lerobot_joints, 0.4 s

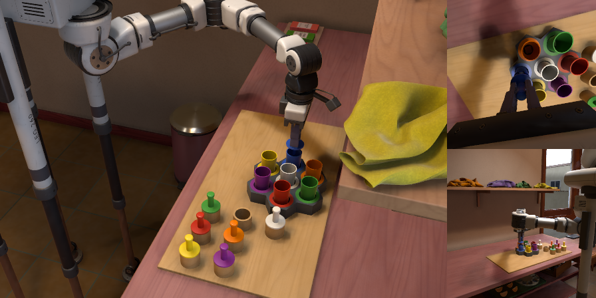R joints -57 94 90 101 86 89 136, 752 58 128, 1 0 -100, 1 -100 0, 17. Torso joints 663. Base. Camera 895 -938 888, -25 74 -62, 95 32 0
{"j1.pos": -56.9, "j2.pos": 94.2, "j3.pos": 89.6, "j4.pos": 100.5, "j5.pos": 85.9, "j6.pos": 89.3, "j7.pos": 136.0, "grip.pos": 16, "t1.pos": 663.1, "forward.pos": 0.0, "left.pos": 0.0, "turn_left.pos": 0.0}

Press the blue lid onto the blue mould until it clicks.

{"j1.pos": -56.9, "j2.pos": 92.4, "j3.pos": 91.3, "j4.pos": 100.7, "j5.pos": 88.1, "j6.pos": 87.9, "j7.pos": 135.9, "grip.pos": 13, "t1.pos": 662.2, "forward.pos": 0.0, "left.pos": 0.0, "turn_left.pos": 0.0}
